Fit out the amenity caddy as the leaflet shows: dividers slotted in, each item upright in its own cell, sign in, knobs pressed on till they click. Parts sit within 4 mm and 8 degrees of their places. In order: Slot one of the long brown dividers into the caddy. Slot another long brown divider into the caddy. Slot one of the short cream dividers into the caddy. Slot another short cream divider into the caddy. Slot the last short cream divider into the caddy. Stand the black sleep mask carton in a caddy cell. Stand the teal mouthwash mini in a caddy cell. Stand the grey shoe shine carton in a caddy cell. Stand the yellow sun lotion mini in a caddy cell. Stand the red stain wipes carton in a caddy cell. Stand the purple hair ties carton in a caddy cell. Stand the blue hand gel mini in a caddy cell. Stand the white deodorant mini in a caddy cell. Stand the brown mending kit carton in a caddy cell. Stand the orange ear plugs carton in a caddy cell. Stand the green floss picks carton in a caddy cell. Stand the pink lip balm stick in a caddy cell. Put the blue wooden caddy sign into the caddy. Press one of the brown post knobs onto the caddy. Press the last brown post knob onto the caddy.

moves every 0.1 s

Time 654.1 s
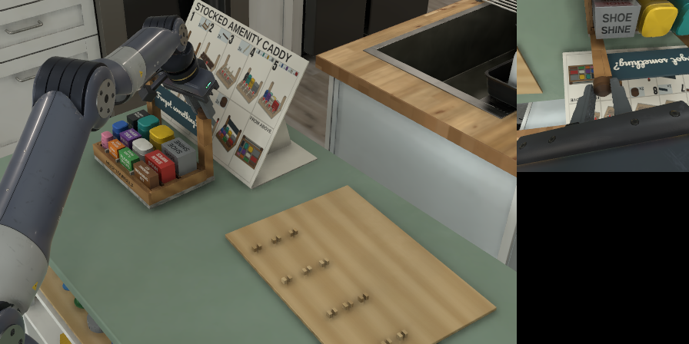C536 R472699577525591534419500559025e435630476

R503504497
R502504496
R503504496
R503504495
R502504494
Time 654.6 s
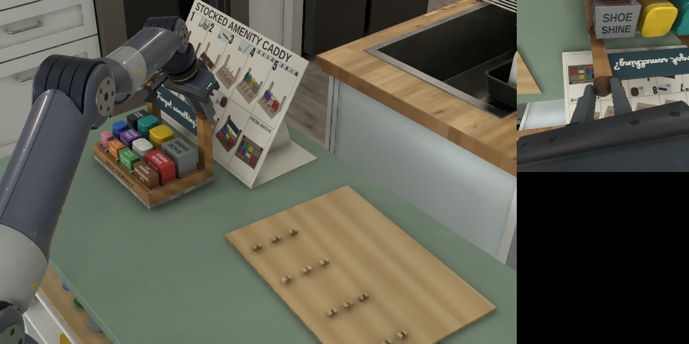C536 R472699577525590535419499559025e435629476

R501504494
R501504493
hold
R501504495
R500504498498500500500
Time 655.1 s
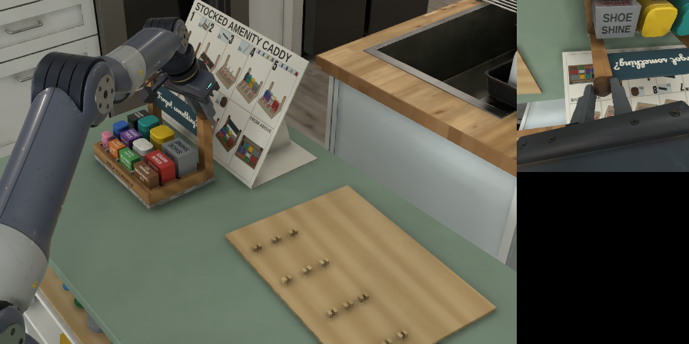C536 R472699576525590536419499559025e435628475

R500504499498499500500
R500504500
R500504500
R499504500
hold
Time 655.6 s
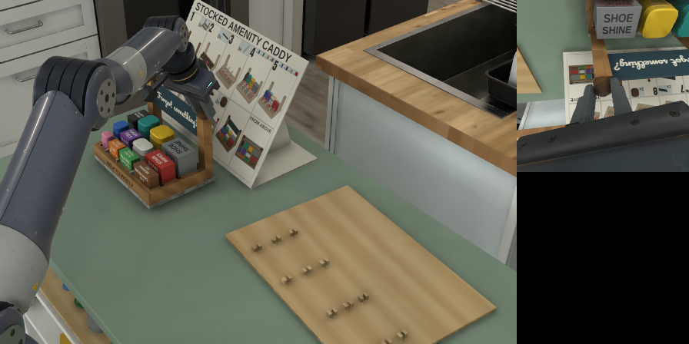C536 R472699576525591534419500558025e435630476

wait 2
R498504500
hold
R497504501
hold
R497504503
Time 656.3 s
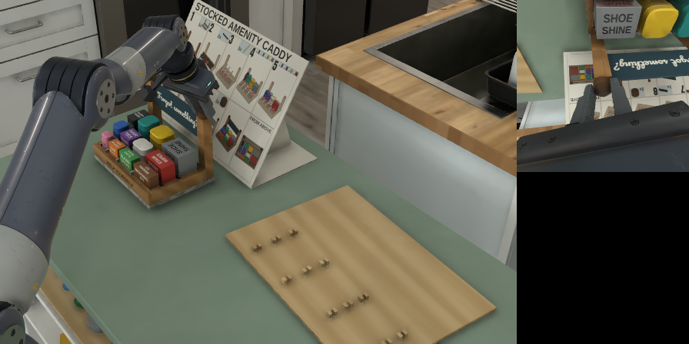C536 R472699577525591534419501558025e435630476

R496503503
R496503504501499500500
R497504503
R498504501
R498505500500500500500
